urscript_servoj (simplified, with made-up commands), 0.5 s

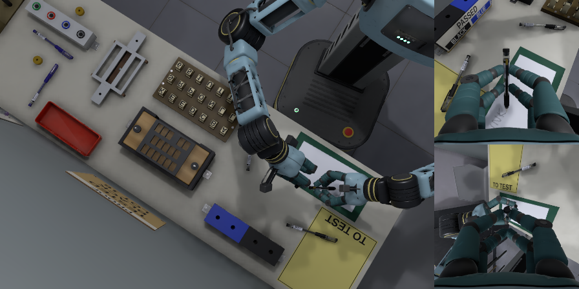R joints 33 37 -23 108 81 -88 134, 481 -114 193, 11 67 -74, -2 -74 -67, 3, tips 19 -9 130, 19 10 131, -19 5 130, -19 -5 130. L joints 26 21 -44 103 50 -66 67, 475 -34 75, 25 -64 -73, -93 -36 0, 3, tips 19 9 130, 19 -10 130, -19 -10 130, -19 10 130. Torso joints 712. Base. Camera 594 -286 1186, -10 -5 -99, -40 91 -1
right: servoj([0.5707, 0.6518, -0.4057, 1.8807, 1.4114, -1.5280, 2.3443])
right: rq_move(247)
right: set_thumb([0.019, -0.009, 0.130])
right: set_index([0.019, 0.010, 0.131])
right: set_middle([-0.019, 0.005, 0.130])
right: set_ring([-0.019, -0.005, 0.130])
left: servoj([0.4564, 0.3675, -0.7594, 1.7941, 0.8707, -1.1514, 1.1770])
left: rq_move(249)
left: set_thumb([0.019, 0.009, 0.130])
left: set_index([0.019, -0.010, 0.130])
left: set_middle([-0.019, -0.010, 0.130])
left: set_ring([-0.019, 0.010, 0.130])
set_torso([0.712])
set_base([0.000, 0.000, 0.0000])

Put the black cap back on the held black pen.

right: rq_move(255)
right: set_thumb([0.019, 0.012, 0.119])
right: set_index([0.018, -0.026, 0.105])
right: set_middle([-0.019, -0.025, 0.107])
right: set_ring([-0.019, 0.026, 0.107])
left: servoj([0.5195, 0.4401, -0.7984, 1.8575, 0.9691, -1.1614, 0.8651])
left: rq_move(255)
left: set_thumb([0.019, -0.014, 0.118])
left: set_index([0.019, 0.025, 0.105])
left: set_middle([-0.019, 0.023, 0.107])
left: set_ring([-0.019, -0.022, 0.109])
